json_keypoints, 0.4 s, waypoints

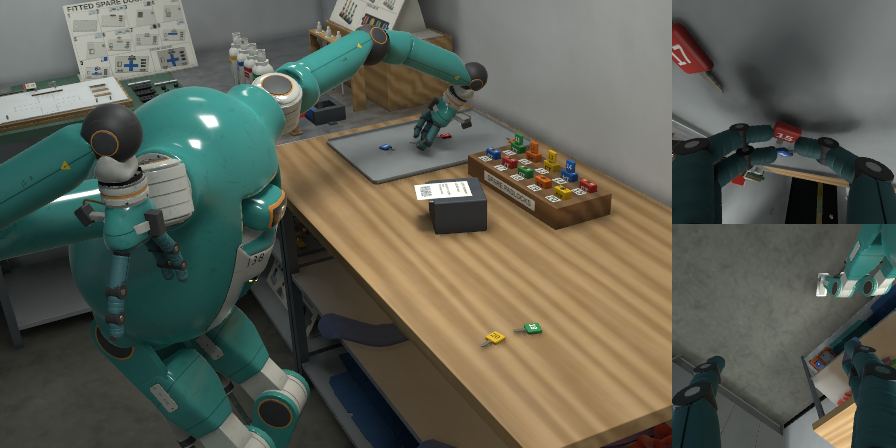R 203 -464 254, 0 0 -100, 0 100 0, 126, tips 0 -75 146, 12 74 147, -12 74 147. L 251 721 20, -63 1 -78, 23 -95 -20, 18, tips 0 19 129, 12 -18 131, -12 -14 129. Base. Camera 807 -1254 818, -34 83 -45, 94 34 -8
{"right": {"points": [202.6, -463.8, 374.0, 202.5, -536.9, 254.0, 202.5, -390.8, 254.0], "thumb": [0.0, -74.9, 145.6], "index": [11.5, 73.6, 146.7], "middle": [-11.5, 73.6, 146.7]}, "left": {"points": [326.3, 719.7, 113.0, 255.2, 702.9, 15.9, 246.5, 738.7, 23.3], "thumb": [0.0, 18.7, 129.0], "index": [11.5, -18.1, 130.6], "middle": [-11.5, -13.8, 129.2]}, "base": [0.0, 0.0, 0.000]}

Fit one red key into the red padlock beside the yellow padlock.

{"right": {"points": [202.5, -464.1, 373.9, 202.4, -537.1, 253.9, 202.4, -391.0, 254.0]}, "left": {"points": [374.2, 670.2, 162.3, 324.4, 665.3, 51.9, 312.9, 696.5, 61.1], "thumb": [0.0, 17.7, 129.0], "index": [11.5, -14.4, 128.9], "middle": [-11.5, -13.9, 130.1]}, "base": [0.2, -0.1, 0.000]}
